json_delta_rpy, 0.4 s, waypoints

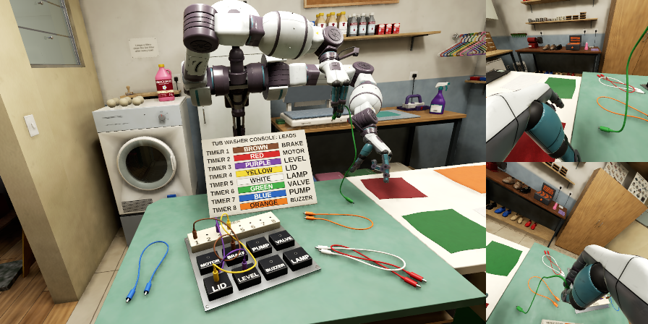R 575 288 361, -1 1 -100, 97 -25 -1, 0, tips 20 46 153, 24 73 155, 9 56 79. L 528 459 88, 24 -43 -87, -88 -47 -1, 85, tips 22 14 152, 21 -129 153, 9 -54 93. Base. Camera 1442 -127 536, -93 8 -35, 11 99 -7

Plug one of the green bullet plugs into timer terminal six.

{"right": {"position": {"x": -24.4, "y": 12.7, "z": 1.8}, "rotation": {"roll": -0.6, "pitch": -0.2, "yaw": -28.1}, "thumb": {"thumb_x": 2.9, "thumb_y": 19.9, "thumb_z": -6.9}, "index": {"index_x": 3.5, "index_y": -21.0, "index_z": -7.8}, "middle": {"middle_x": 0.0, "middle_y": 0.1, "middle_z": 0.1}}, "left": {"position": {"x": -0.3, "y": 0.0, "z": -0.9}, "rotation": {"roll": 0.0, "pitch": 0.1, "yaw": 0.0}, "thumb": {"thumb_x": -0.2, "thumb_y": -0.7, "thumb_z": 0.4}, "index": {"index_x": 0.1, "index_y": -0.2, "index_z": -0.1}, "middle": {"middle_x": 0.0, "middle_y": -0.2, "middle_z": -0.3}}, "base": {"forward": 0.1, "left": 0.0, "turn_left": 0.0}}
